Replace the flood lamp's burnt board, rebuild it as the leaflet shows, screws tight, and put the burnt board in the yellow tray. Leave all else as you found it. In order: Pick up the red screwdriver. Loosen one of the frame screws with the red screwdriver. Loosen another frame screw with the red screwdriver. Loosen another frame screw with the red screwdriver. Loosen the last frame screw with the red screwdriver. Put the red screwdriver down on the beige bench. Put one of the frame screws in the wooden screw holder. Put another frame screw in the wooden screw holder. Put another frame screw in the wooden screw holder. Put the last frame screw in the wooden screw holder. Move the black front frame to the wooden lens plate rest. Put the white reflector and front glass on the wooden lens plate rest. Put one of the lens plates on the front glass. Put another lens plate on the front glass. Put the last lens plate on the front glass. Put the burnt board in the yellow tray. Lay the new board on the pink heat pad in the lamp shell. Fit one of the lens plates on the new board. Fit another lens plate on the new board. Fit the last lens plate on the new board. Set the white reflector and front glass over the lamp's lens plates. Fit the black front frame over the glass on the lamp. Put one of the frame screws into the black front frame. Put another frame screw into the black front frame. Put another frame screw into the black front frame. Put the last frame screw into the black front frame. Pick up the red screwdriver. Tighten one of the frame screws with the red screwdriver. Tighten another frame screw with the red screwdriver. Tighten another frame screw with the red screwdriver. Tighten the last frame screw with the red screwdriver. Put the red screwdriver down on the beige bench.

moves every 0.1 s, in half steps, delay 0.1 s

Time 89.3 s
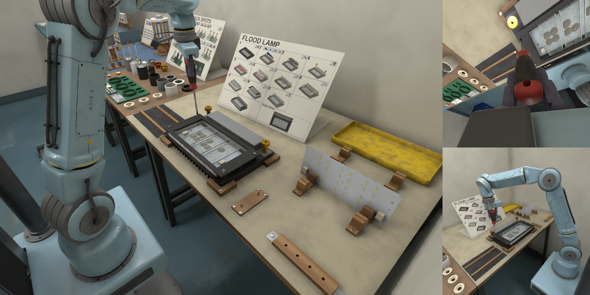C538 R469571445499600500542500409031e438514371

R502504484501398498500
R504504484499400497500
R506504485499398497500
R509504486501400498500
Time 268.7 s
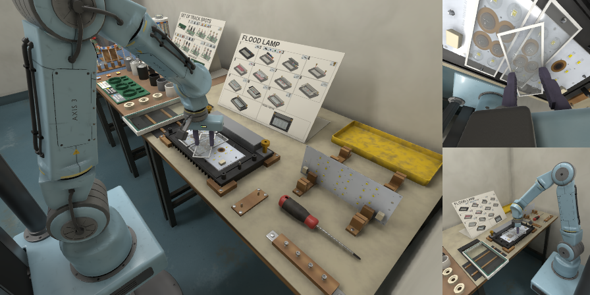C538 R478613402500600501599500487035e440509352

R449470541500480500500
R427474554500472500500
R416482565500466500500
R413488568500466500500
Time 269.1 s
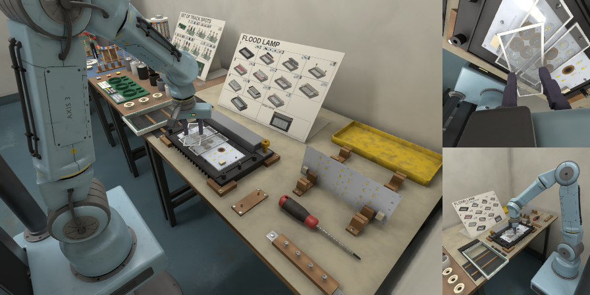C538 R467607410500600501600500501035e434508352

R411492568499466502500
R409496569499464502500
R409502569500464500500
R411506569500464500500
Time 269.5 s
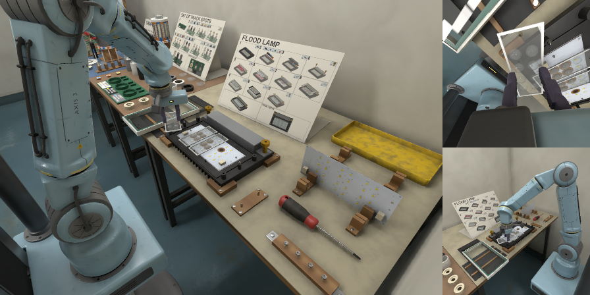C538 R447605424500600500596500528035e434509358

R411512568500466500500
R415520564500468500500
R421526558500470500500
R441532544499476502500
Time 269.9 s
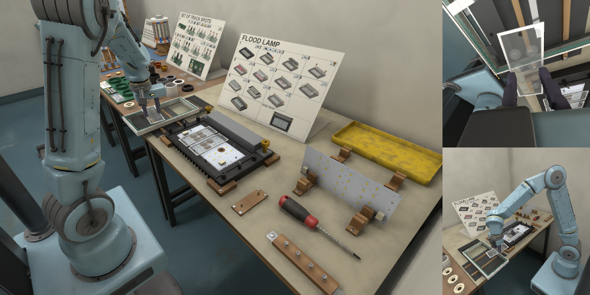C538 R428607439500600500585500552035e436513371

R464534527499486502500
R484528513502494501500
R496522505
hold
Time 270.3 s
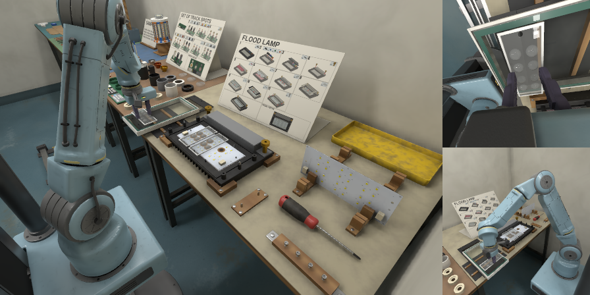C538 R419614446500600500578500563035e437518381

R500502500500500500510
R500500500500500500508
hold
hold
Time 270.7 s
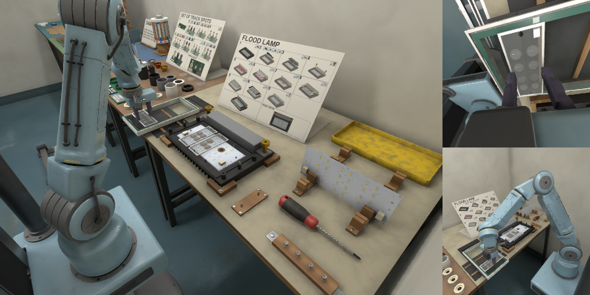C538 R419615446500600500578500563043e437518382

hold
hold
hold
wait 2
R499492497
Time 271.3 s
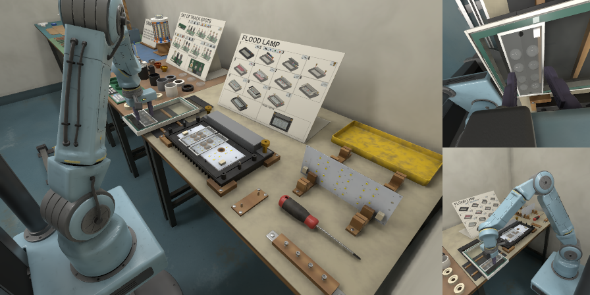C538 R419615446500600500578500563043e437518382

R501482496500502500500
R515476493500510500500
R535474485500522500500
R561476473500538500500
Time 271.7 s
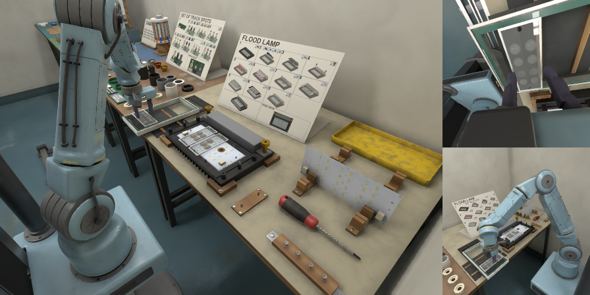C538 R420612445500600500580500560043e437517379

R583478465500552500500
R599482457500562500500
R604486455498566499500
R606490456498566499500
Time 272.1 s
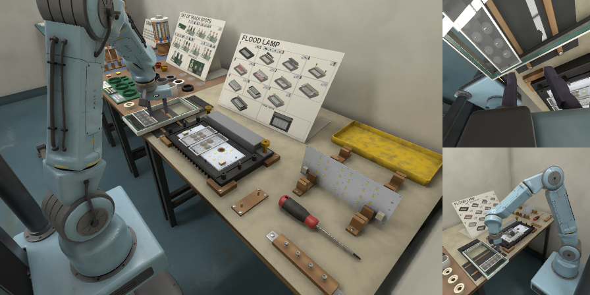C538 R437607438500600501596500527043e437513369

R606492454500566500500
R607494452500568500500
R606498454500568500500
R606502454498566499500
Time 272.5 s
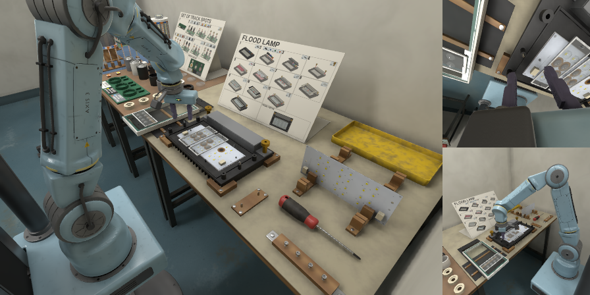C538 R460605428500600500597500476043e439512363

R606506454498566499500
R591510461500556500500
R574514467500546500500
R551516478501532498500
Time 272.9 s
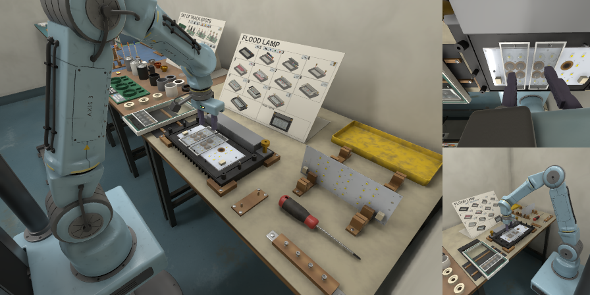C538 R482607419499600500575501433043e445513361

R528516489499516497500
R510508495498506499500
R503504499500502500500
hold
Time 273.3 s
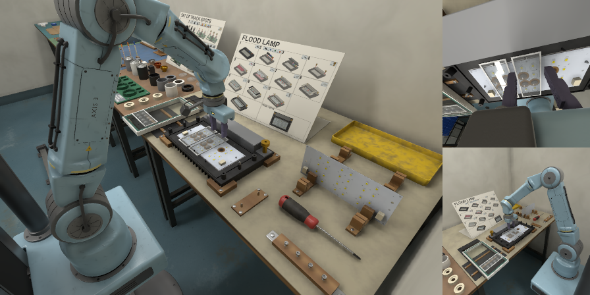C538 R490609416500600500563500422043e448514362

hold
R500508500
R500516500e513504500
R500522500
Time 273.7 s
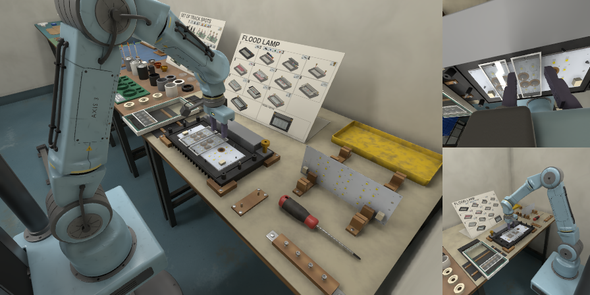C538 R490610415500600500563500422043e449514362

R501524498
R503518497
R504510495
R501504496
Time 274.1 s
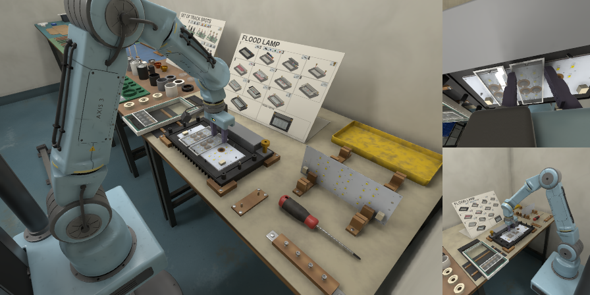C538 R490615415500600500563500422043e451515363

hold
hold
R501502498500502500460
R501502498500502500490
R501502498498500499490
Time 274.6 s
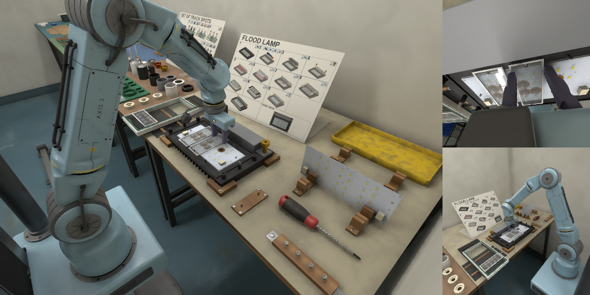C538 R490615415500600500562500422042e451515363

R501502498500500500465
hold
hold
R501502498
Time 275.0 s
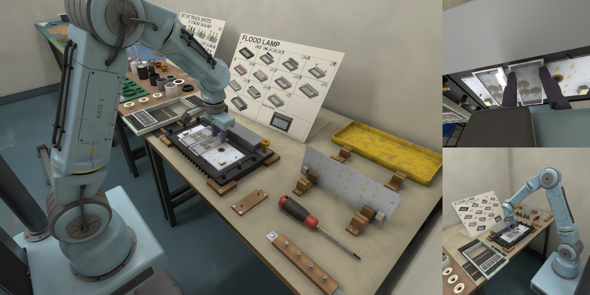C538 R490615415500600500562500422035e451515363

R501500498
R501496498
R501492498
R501488498
R501486498
R502492501
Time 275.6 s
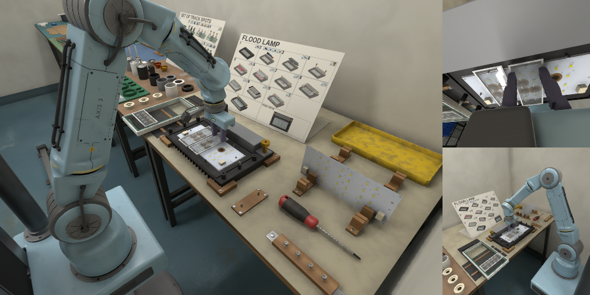C538 R490614415500600500562500422035e451515362

hold
hold
hold
R495492502500496500500
R486484508500492500500
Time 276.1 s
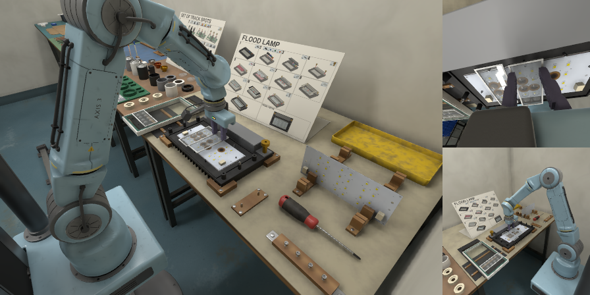C538 R491613415500600500562500422035e450515362

R470480523500480500500
R454480538497466501500
R434482552498454499500
R420486562500446500500
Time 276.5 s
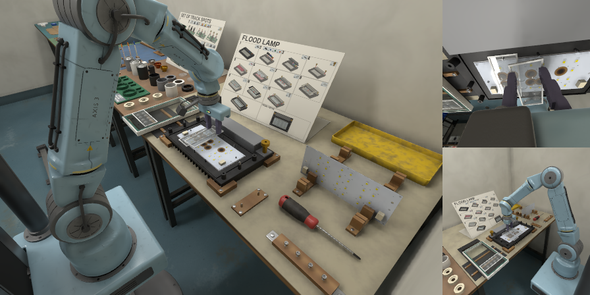C538 R484609420500600500574500432035e448514362

R411488568502440501500
R411492569501438503500
R411496569500438500500
R410500571500438500500
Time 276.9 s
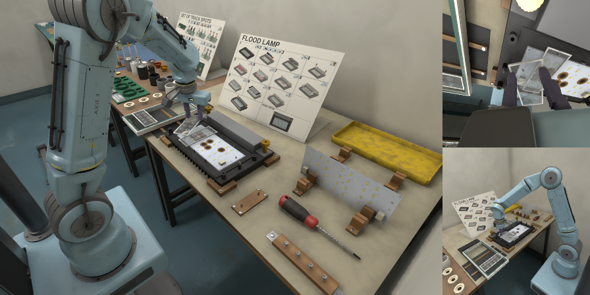C538 R466606434500600500596500471035e444514367

R411500569500440500500
R413504568500440500500
R411508569500438500500
R413512568499440502500
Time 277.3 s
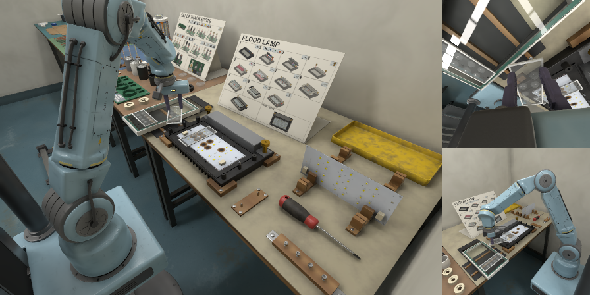C538 R446606449500600500598500518035e443518377

R420516560501446503500
R433520550502454501500
R453526534502468501500
R473530520500482500500
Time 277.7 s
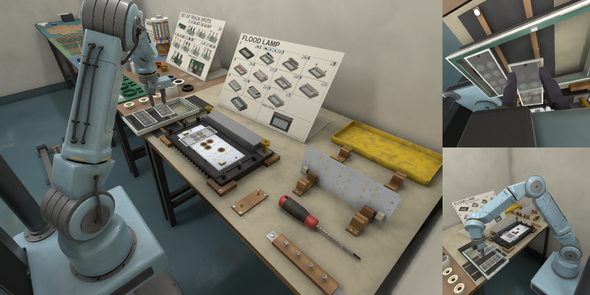C538 R429610462500600500583500556035e442524390

R490526509
R497518503
R500510500
R500504500500500500510
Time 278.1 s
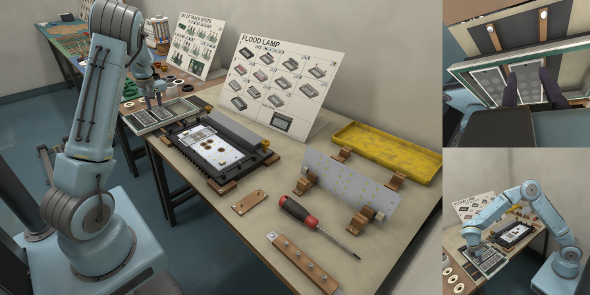C538 R425615465500600500578500562035e442528394

R500502500502500501508
hold
hold
hold
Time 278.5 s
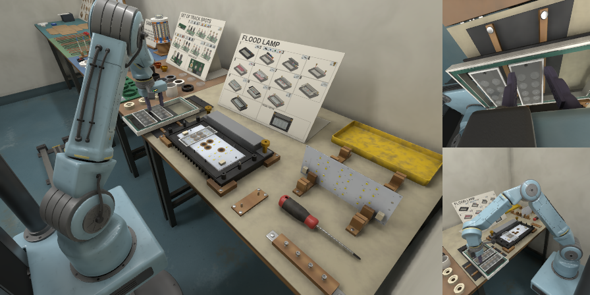C538 R425615465500600500578500563043e442527394

hold
R501492498
R501482496500502500500
R512476490500510500500
R528476481500522500500
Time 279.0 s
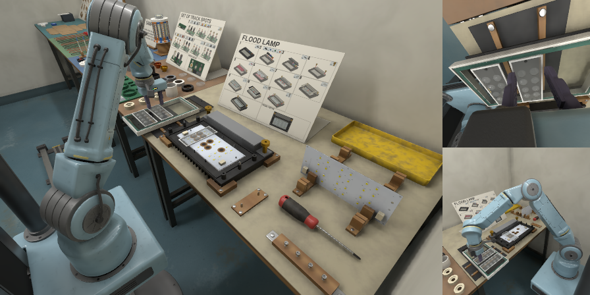C538 R425613464500600500579500561043e442527393

R550474467500540500500
R565478456500554500500e512476451
R576482449500560500500
R580486444500564500500
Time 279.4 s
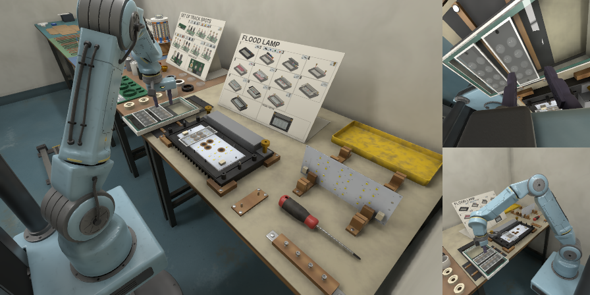C538 R437608456500600500595500532043e443522385

R580488444500566500500
R582492445497566501500
R582496445498566499500
R580498444500564500500
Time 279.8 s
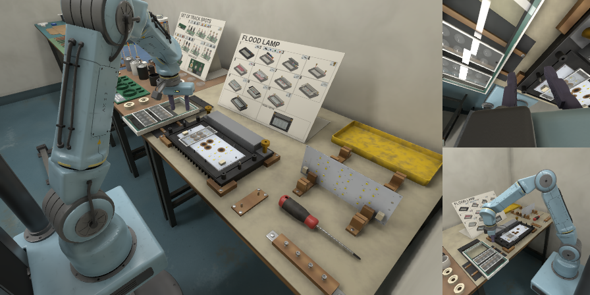C538 R455606444500600500598500482043e444517374

R582500445500564500500
R581504447498564499500
R570508453500556500500
R560512458500550500500
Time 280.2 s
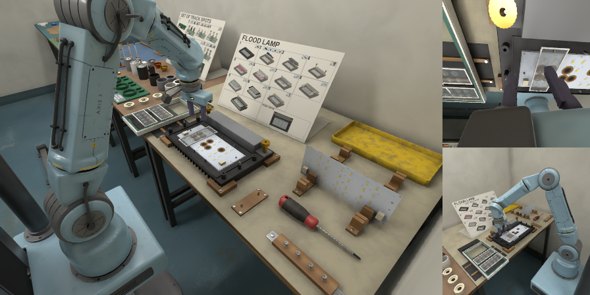C538 R473606433500600500579500438043e445515368

R541516470498534499500
R523516485498518499500
R511510493
hold
